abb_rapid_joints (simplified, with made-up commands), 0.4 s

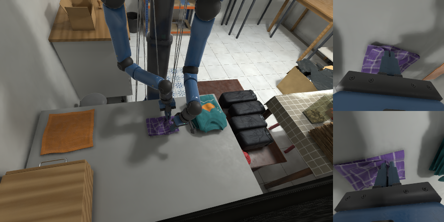R joints -54 -1 103 -3 -87 39, 332 106 39, 20 18 -96, -27 96 12, 8. L joints 1 -4 105 23 -98 -148, 417 138 38, 4 -38 -92, 48 -80 35, 2. Torso joints 703. Base. Camera 921 42 900, -59 5 -81, -6 99 10
T_ROB_R: MoveAbsJ [-53.7,-0.9,103.0,-3.3,-86.9,38.7], v10, fine, tool0;
T_ROB_R: g_MoveTo 8.3;
T_ROB_L: MoveAbsJ [1.2,-4.4,104.9,22.7,-98.0,-148.3], v10, fine, tool0;
T_ROB_L: g_MoveTo 2.3;
Set_torso [702.7];
Set_base [0.0,0.0,0.0];

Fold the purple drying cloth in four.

T_ROB_R: MoveAbsJ [-54.7,-0.4,101.0,-3.3,-85.1,40.2], v40, fine, tool0;
T_ROB_R: g_MoveTo 7.2;
T_ROB_L: MoveAbsJ [3.2,-5.0,103.8,23.4,-96.8,-150.8], v40, fine, tool0;
T_ROB_L: g_MoveTo 3.1;
Set_base [0.0,0.1,0.0];
